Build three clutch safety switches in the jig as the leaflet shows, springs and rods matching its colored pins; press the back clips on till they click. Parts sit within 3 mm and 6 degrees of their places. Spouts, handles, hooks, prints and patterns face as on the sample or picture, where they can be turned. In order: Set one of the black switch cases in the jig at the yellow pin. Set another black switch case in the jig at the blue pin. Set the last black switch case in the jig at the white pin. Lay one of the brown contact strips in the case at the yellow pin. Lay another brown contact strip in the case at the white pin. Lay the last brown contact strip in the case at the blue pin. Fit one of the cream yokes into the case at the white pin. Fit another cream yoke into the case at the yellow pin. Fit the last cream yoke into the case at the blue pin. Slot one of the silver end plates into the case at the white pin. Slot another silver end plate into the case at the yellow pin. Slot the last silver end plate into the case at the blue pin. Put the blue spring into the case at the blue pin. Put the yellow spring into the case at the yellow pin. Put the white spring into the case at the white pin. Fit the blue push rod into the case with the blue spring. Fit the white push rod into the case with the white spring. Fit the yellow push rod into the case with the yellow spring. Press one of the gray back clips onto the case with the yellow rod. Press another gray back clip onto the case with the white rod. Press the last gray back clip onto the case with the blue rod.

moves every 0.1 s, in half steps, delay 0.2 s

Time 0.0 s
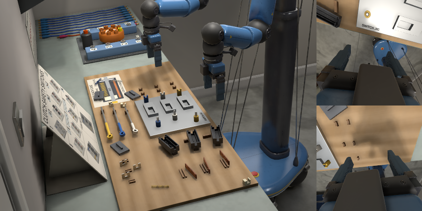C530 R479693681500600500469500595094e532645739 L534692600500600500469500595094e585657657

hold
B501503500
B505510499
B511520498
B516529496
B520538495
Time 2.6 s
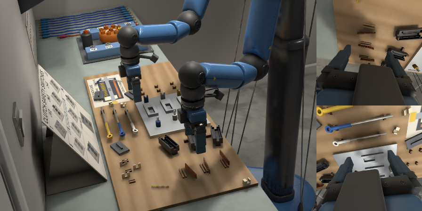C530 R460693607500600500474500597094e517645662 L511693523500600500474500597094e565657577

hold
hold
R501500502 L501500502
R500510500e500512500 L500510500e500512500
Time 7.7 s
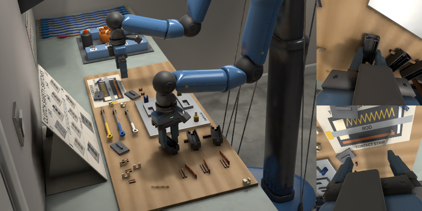C530 R443699673500600500474500597094e519658690 L490710551500600500586500551033e562662584

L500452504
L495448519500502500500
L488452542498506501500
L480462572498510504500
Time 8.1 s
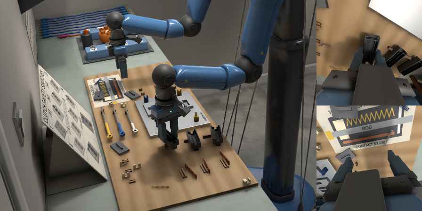C530 R443699673500600500474500597094e519658690 L490702552499600500586500551033e561662584

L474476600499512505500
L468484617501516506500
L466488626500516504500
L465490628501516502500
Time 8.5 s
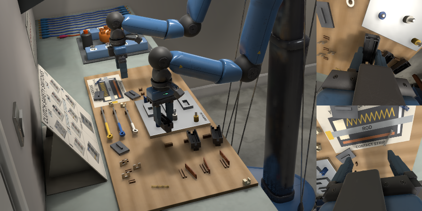C530 R443699673500600500474500597094e519658690 L484695573496600499591504542030e561662589

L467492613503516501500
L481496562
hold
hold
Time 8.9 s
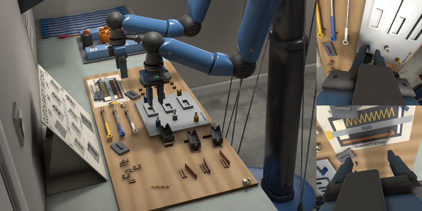C530 R443700674500600500474500597094e519658690 L478693595495600499594505533029e556661593

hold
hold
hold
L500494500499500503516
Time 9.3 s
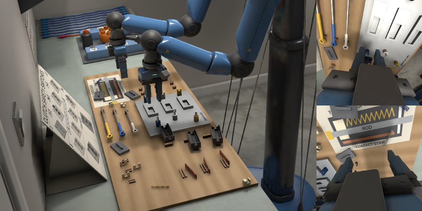C530 R443699673500600500474500597094e519658690 L478693595495600500594505533029e556661593

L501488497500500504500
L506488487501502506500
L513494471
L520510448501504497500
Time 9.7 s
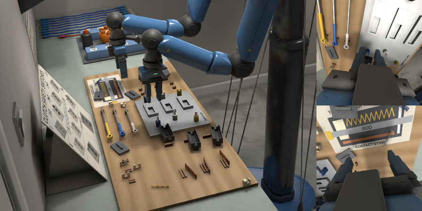C530 R443700674500600500474500597094e519658690 L478691594492600500594507533029e558662593

L527526428500506493500
L532540418502508492500
L532546418504508491500
L526544431503506493500
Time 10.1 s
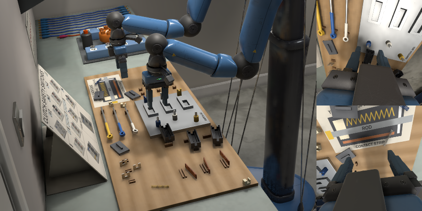C530 R443699673500600500474500597094e519658690 L483695582495600501596505529045e562663590

L520538451501504497500
L512526474499502498500
L505514490
hold
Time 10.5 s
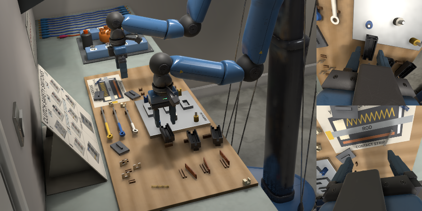C530 R443699673500600500474500597094e519658690 L489704568499600504597500525045e564663588

hold
hold
hold
L500502500
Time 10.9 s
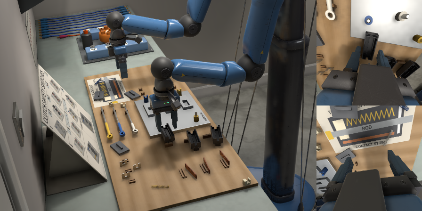C530 R443699673500600500474500597094e519658690 L489705567499600503597500525045e564663588

L500506500500502500500
L500510500
L499514498
L499516498
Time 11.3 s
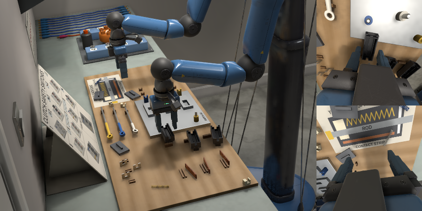C530 R443699673500600500474500597094e519658690 L489707567499600503597500524045e564663588

L500518500
L501514502
L501508502500500500484
hold
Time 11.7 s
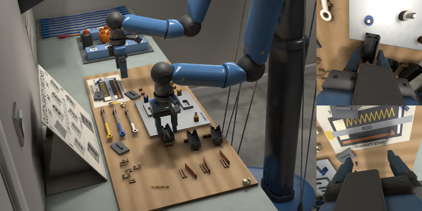C530 R443699673500600500474500597094e519658690 L489711567499600503597500524045e565663588

hold
hold
hold
hold
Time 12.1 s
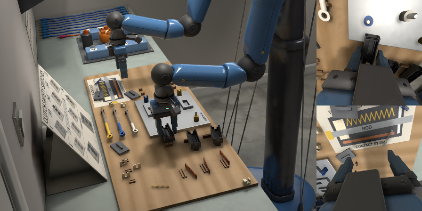C530 R443699673500600500474500597094e519658690 L489711567499600503597500524034e565663588

hold
L500498500
L500496500
L500490500
L500482500
L500468500
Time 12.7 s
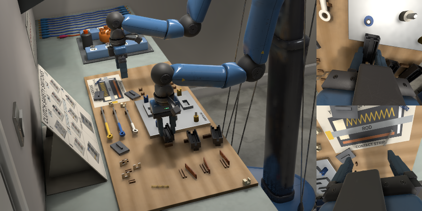C530 R443699673500600500474500597094e519658690 L489709567499600503597500524033e565663588

L501456502
L505450516499500503500
L512452535499500505500
L523462561497500507500
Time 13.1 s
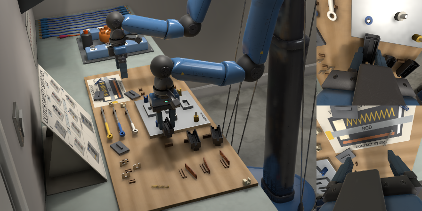C530 R443700673500600500474500597094e519658690 L489700570497600503597502524033e564663588

L533474585498500508500
L538482603
L541488615502498503500
L541492620502498503500
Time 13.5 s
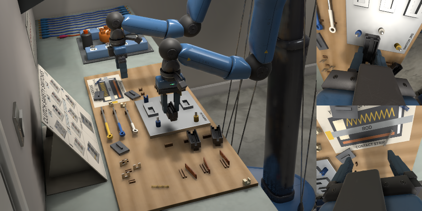C530 R443699673500600500474500597094e519658690 L496694589493600501597507524033e574664592

L540494618502500503500
L536498607503500501500
L532506588503500498500
L523520561502500492500
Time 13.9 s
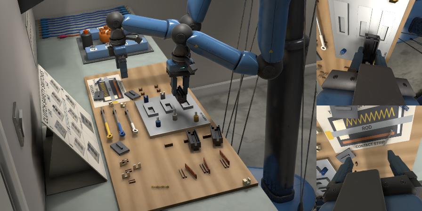C530 R443699673500600500474500597094e519658690 L505693614491600501596509525033e582665592

L512534535499500487500
L503538517497500488500
L499536505498500492500
L500526500
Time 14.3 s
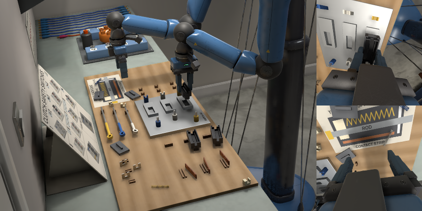C530 R443699673500600500474500597094e519658690 L507700621499600500597501525033e580665593

L502516499499500498500
hold
hold
L500500500
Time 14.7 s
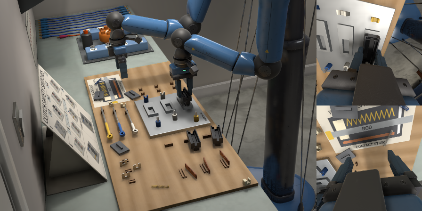C530 R443699673500600500474500597094e519658690 L508703620500600500597500525033e580665593

hold
hold
L500500500
L500502500
L498506501
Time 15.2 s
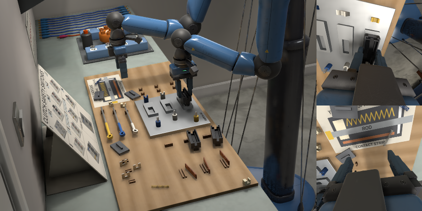C530 R443699673500600500474500597094e519658690 L507704620500600500597500525033e580665593

L500508500
L500508500
L500508500
L500510500
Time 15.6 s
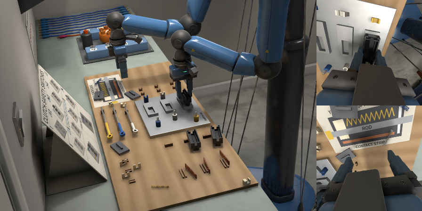C530 R443699673500600500474500597094e519658690 L507706621500600500597500525033e580665593

L500508500
L500506500
L500504500
hold
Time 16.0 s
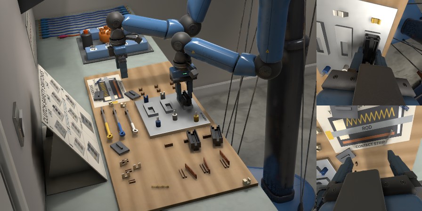C530 R443699673500600500474500597094e519658690 L507707621500600500597500525033e580665593

hold
L500500500500500500510
L500500500500500500507
hold
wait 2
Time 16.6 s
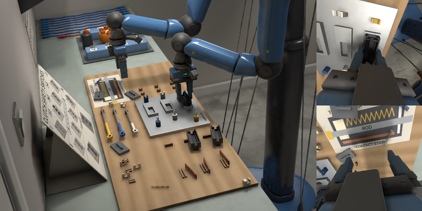C530 R443699673500600500474500597094e519658690 L507707621500600500597500525043e580665593

hold
L500496500
L500490500
L502484499
L502476492
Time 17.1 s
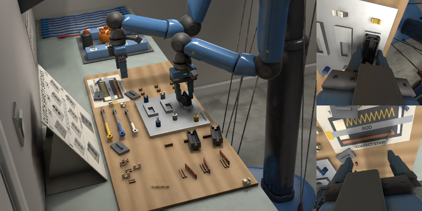C530 R443699673500600500474500597094e519658690 L507707621500600500597500525040e580665593

L503470477500500500505
L503472451501502502500
L504480425499504503500
L506490401498506501500
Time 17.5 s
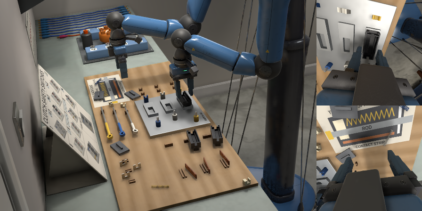C530 R443699673500600500474500597094e519658690 L507701617500600500597500525040e581665592

L508498385500506500500
L508502381500506500500
L507502379497508499500
L507502379497508499500
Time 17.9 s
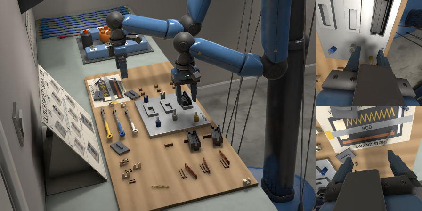C530 R443699673500600500474500597094e519658690 L509700594499600501598501521045e586665593

L508504381497506499500
L507508391497506499500
L506512405499506498500
L504518432
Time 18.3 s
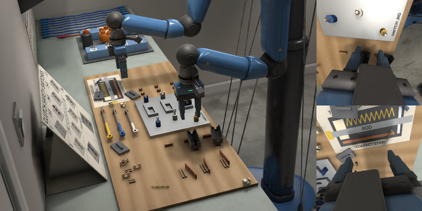C530 R443699673500600500474500597094e519658690 L511700569499600500599500516045e582665593

L500522458
L500518481
L501512495
L500506500
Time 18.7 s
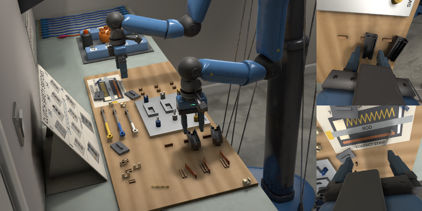C530 R443699673500600500474500597094e519658690 L511704555500600501599500513045e579665592

hold
hold
L500500500
hold
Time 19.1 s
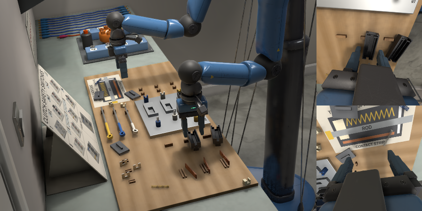C530 R443699673500600500474500597094e519658690 L511706555500600500599500513045e580665592

L501502502
L501506502
L501510502
L500514500
L500516500
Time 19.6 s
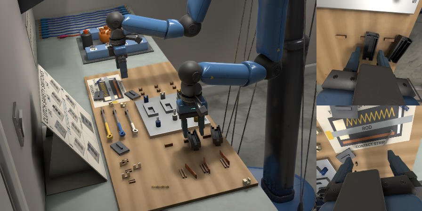C530 R443699673500600500474500597094e519658690 L511707556500600500599500513045e580665592

L500518500
L502514499
L500506500498502501484
L500502500
